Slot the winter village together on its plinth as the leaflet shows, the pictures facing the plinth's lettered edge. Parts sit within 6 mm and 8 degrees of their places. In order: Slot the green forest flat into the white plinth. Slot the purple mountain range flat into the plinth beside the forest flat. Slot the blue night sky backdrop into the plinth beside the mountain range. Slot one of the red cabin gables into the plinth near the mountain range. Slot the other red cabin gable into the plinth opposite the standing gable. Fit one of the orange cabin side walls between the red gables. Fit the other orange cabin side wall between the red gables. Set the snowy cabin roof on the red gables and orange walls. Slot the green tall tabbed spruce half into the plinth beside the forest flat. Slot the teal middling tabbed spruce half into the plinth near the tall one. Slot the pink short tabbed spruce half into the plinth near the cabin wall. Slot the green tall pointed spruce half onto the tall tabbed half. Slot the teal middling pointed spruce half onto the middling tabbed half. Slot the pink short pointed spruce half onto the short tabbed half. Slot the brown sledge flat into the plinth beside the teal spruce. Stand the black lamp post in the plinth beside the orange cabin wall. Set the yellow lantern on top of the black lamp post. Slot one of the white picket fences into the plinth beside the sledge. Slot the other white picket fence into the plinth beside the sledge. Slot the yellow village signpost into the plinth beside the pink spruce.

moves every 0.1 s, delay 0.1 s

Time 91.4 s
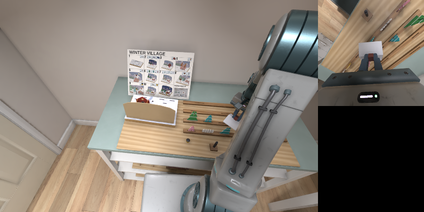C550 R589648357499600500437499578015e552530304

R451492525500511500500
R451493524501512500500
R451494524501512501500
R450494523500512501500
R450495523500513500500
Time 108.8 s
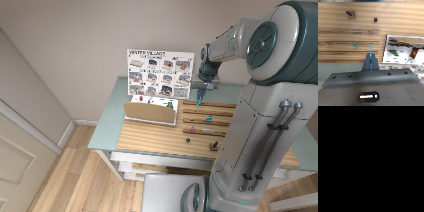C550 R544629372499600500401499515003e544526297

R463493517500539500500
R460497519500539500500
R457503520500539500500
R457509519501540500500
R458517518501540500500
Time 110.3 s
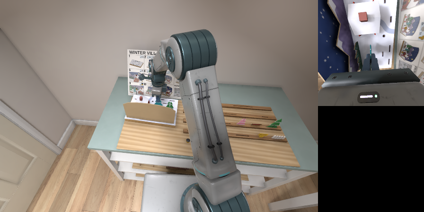C550 R498661392500600499516501599003e518547327

hold
hold
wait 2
R500501500
R500503500
R500505500
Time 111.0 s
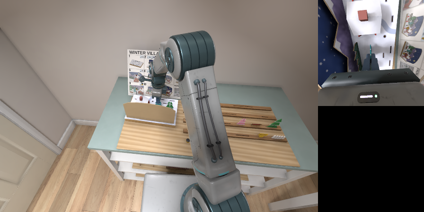C550 R498662392499600499516501599003e517548327

R500506500
R500505500
R500505500
R500507500
R500508500
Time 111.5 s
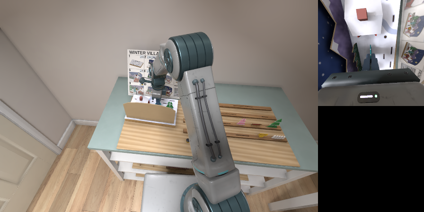C550 R498665392499600499516501599003e517549329

R500507500
R500504500
R500502500
hold
hold
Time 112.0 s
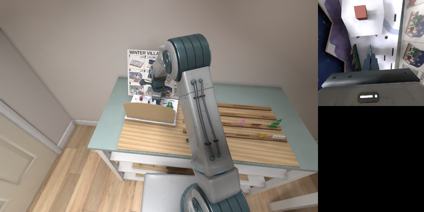C550 R498667392500600499516501599003e516550330

R500501500500500500511
hold
hold
hold
R501494500
R502485500
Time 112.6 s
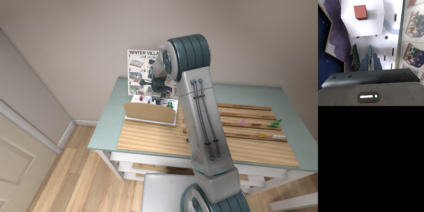C550 R498668392500600499516501599014e517550329

R507474499
R516465496
R529465494500500500503
R541473491
R549484489500499500500
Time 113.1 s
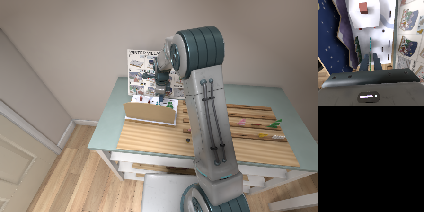C550 R506653390499600500516500599017e524541321

R553494489
R554502488500499500500
R554506488
R554508488500499500500
R553508489
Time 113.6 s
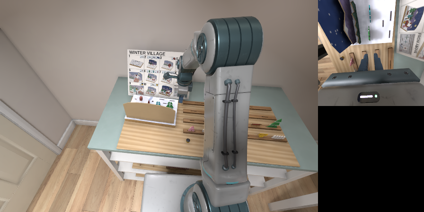C550 R534652384499600500514500599017e536536317

R553508489
R553508488500499500500e526501500
R554508487e527502500
R554508488500499500500e526503500
R553508489500499499500e525504501
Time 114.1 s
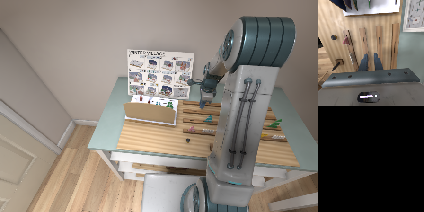C550 R563656379499600501513499599017e550537317

R553508488
R553508488
R553508488500499500500
R553508488
R553508488
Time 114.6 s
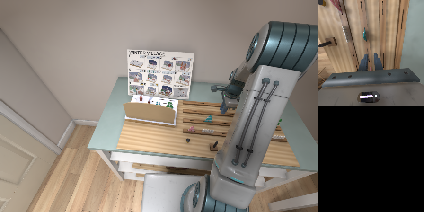C550 R591660373499600501511499599017e564540317

R551508488500499500500
R548509489
R539509491
R527509494
R514506497
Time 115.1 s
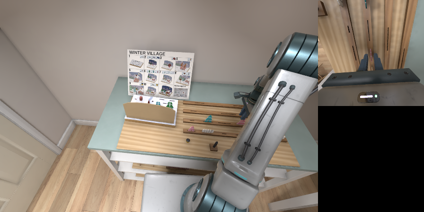C550 R615665368499600501510499600017e576546318

R506503499
hold
hold
hold
R499507500
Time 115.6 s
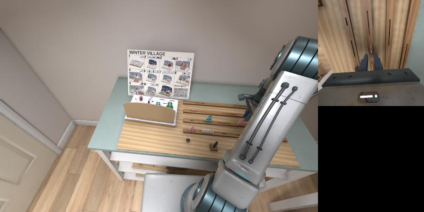C550 R618666367499600501510499599017e577547318

R499515500
R499519500
R500516501
R500510500
R500504500500500500483
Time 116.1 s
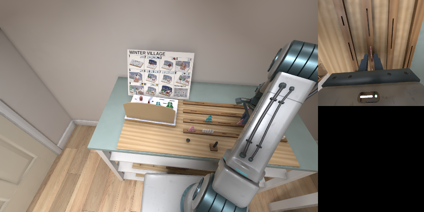C550 R617674367499600501510499599017e580551321

R500501500
hold
hold
R500499500
R500490500
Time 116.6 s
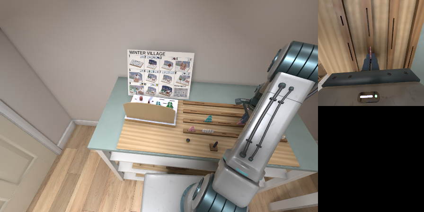C550 R617674367499600501510499599003e580551321

R499480500500499500500
R493471503500498499500
R485468506500494500500
R472476511500485500500e486485490
R462487516500475500500
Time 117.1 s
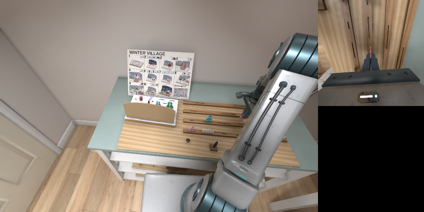C550 R611661370499600501499499600003e574543316

R454496519500471500500
R450500521499470500500
R449501521500470500500
R449501521500470501500
R449501521500471501500
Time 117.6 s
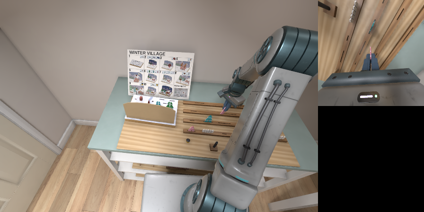C550 R585660380499600500447499585003e565542319

R449501522500471500500
R449502522500470500500
R450501521500470500500
R450501521501471500500
R450501521501470500500
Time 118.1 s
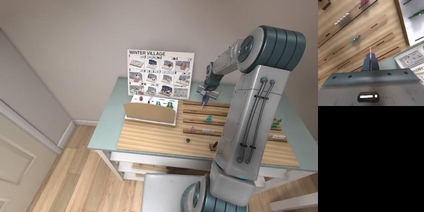C550 R558661391499600500411499545003e557544325

R449501520500469500500e490511514
R449502520500468500500
R449501520500467500500
R448501520500465500500
R449502519500464500500
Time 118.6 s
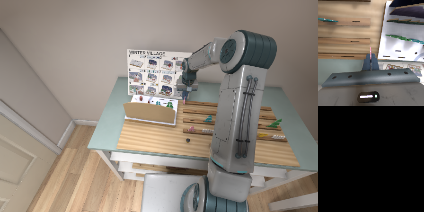C550 R531661401499600500401499486003e551551333

R451502518500463500500
R452501516500464500500
R452501515501466500500
R451501514501473501500
R449501513500480500500
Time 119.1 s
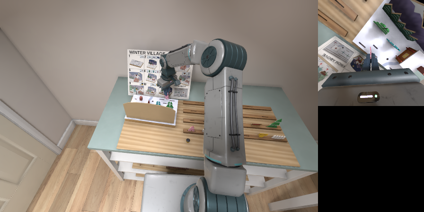C550 R505662409499600500428499431003e542561342

R447501512500483500500
R445502510500482500500
R446501505501478500500
R447501501501475500500
R449502499501474500500
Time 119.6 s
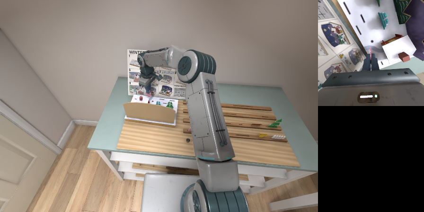C550 R477662413499600500459499409003e526572347

R455503498500475500500e476522506
R468505498500483500500
R481506499500492500500
R491504500
hold
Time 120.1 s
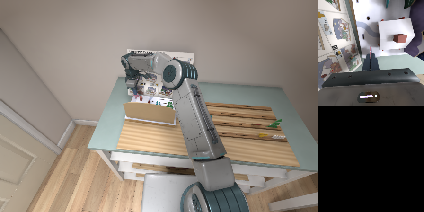C550 R462665412500600499484499401003e517580349

hold
hold
R500502500
R500503500
R500505500
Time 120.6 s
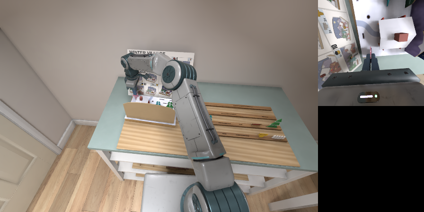C550 R461665412499600499484499401003e517580349

R501506500
R501506500
R500506500
R500506500
R500507500
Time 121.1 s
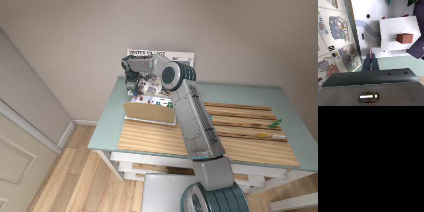C550 R462669412500600499483499401003e516582350

R500506500
R500505500
hold
hold
hold
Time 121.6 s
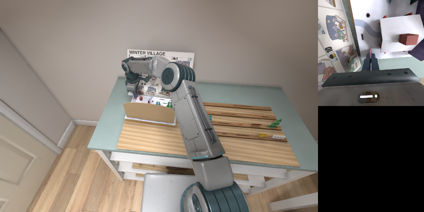C550 R462671412499600500483499401003e516583350

R500501500500499500511
hold
hold
hold
R500498500
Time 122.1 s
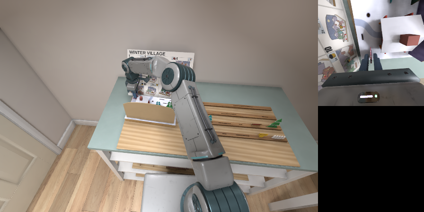C550 R462671412499600499484499401014e516583350

R501490500
R504479499500500500504
R512468497
R521463495
R534468492
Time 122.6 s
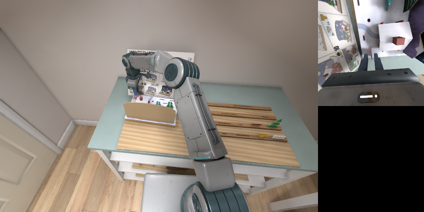C550 R466659411500600500484500401018e521574347

R545478489
R552490487
R553497487e541476488
R553500486
R554500486499499500500
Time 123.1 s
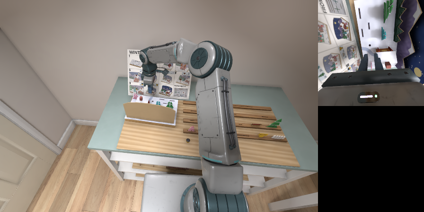C550 R492654405499600500484500401018e541559341

R554500486
R553501487500499500500
R554501487
R554500486
R554500486
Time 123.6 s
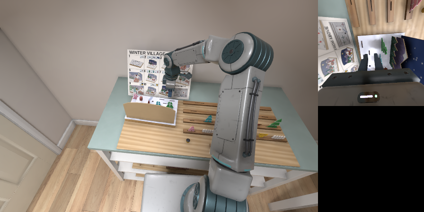C550 R521654398499600500486500401018e557551332

R553501486
R553501486
R554500486500499500500e529495482
R554500486
R554501487
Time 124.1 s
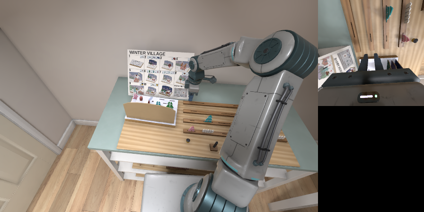C550 R549654391499600500487500401018e572547321

R553501487
R553501486499499500500
R553500486
R553500486
R553501486
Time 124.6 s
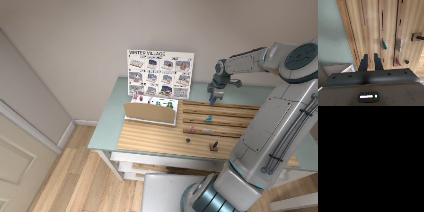C550 R577655384499600500488500401018e584546312

R554501486500499499500
R554501486
R553500486e524508483
R553501486500500500500e524510484
R554501486
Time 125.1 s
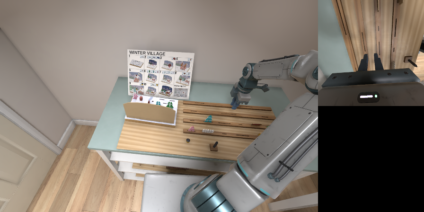C550 R606655377499600500489500401018e596549304

R553501486500499500500
R553501486
R554501486
R553501486
R553501485
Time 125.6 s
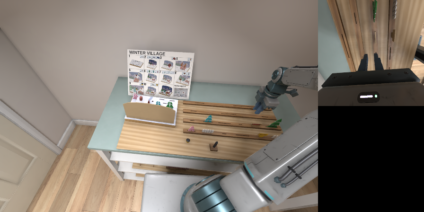C550 R634655370499600500490500401018e606556298

R552501485
R549502487
R544503488500499499500
R533505491
R522506494
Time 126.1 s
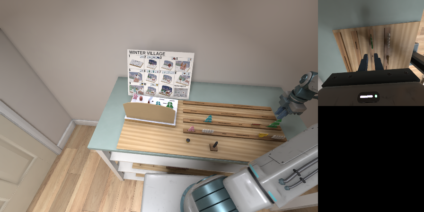C550 R658657364499600501490501400018e614565295

R510504497
hold
hold
hold
hold
hold
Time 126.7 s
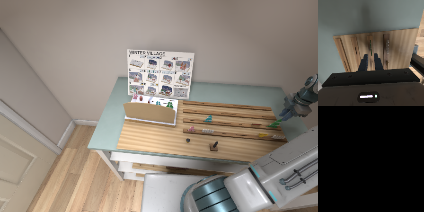C550 R661658363500600501490501400018e615566295

R499507501
R499513501
R499511501
R500504500
hold
R500500500500500500482
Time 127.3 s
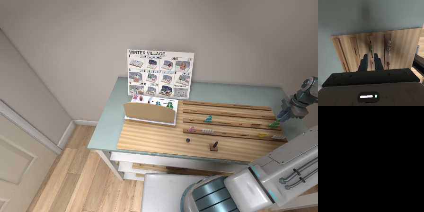C550 R661662363500600501490501400018e616568296

hold
hold
hold
R500498500
R500489500e501498496
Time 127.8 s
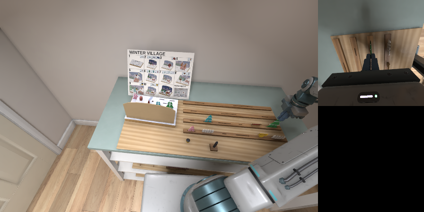C550 R661662363499600501490501400003e616568296

R499479500e498493495
R492469501500502500500
R482466503500505500500
R467472506500510500500
R455483508500515501500
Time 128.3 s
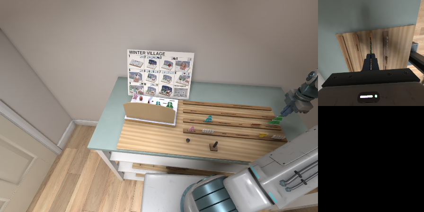C550 R656649364500600501485501401003e610559294

R448490510500518501500
R445492510500518501500
R445493510500517500500
R445493510500517500500
R445493510500518501500
